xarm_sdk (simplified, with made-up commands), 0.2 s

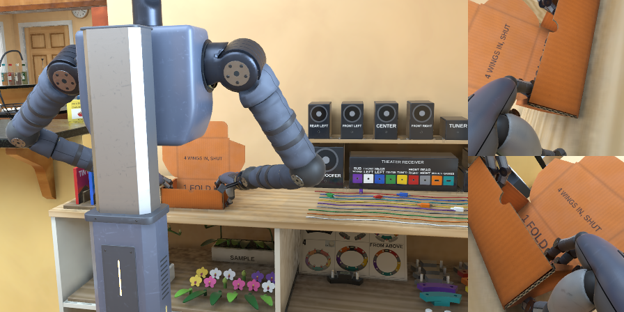R 557 -36 35, 50 29 -82, 53 65 55, 43, tips 24 16 123, 24 78 125, 2 71 123, -10 40 64, -22 40 58. L 513 205 36, 56 14 -82, -64 70 -32, 66, tips 15 -11 124, 24 -86 125, 10 -98 125, -10 -40 66, -22 -40 58. Base. Camera -1089 -504 479, 95 25 -17, 25 -97 -3
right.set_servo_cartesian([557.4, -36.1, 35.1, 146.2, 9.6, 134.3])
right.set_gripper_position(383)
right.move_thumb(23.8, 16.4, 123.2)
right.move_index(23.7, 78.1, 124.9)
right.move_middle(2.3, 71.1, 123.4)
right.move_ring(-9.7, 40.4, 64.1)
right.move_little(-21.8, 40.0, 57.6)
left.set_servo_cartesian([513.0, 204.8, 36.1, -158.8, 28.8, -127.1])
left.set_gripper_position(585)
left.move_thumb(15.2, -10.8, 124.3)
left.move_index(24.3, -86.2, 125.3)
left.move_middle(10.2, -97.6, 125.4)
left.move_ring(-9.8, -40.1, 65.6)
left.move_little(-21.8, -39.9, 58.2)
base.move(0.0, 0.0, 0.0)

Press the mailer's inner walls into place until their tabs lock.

right.set_servo_cartesian([561.9, -45.2, 34.9, 145.7, 9.2, 132.1])
right.set_gripper_position(285)
right.move_thumb(32.8, 12.4, 123.2)
right.move_index(23.7, 78.2, 124.7)
right.move_middle(0.3, 61.1, 118.4)
right.move_ring(-9.7, 40.4, 66.1)
right.move_little(-21.8, 40.0, 58.9)
left.set_servo_cartesian([513.2, 214.1, 33.0, -159.3, 29.2, -125.9])
left.set_gripper_position(425)
left.move_thumb(15.4, -10.3, 124.7)
left.move_index(23.4, -78.4, 125.3)
left.move_middle(5.2, -63.6, 120.4)
left.move_ring(-9.9, -39.7, 65.6)
left.move_little(-20.8, -39.9, 59.2)
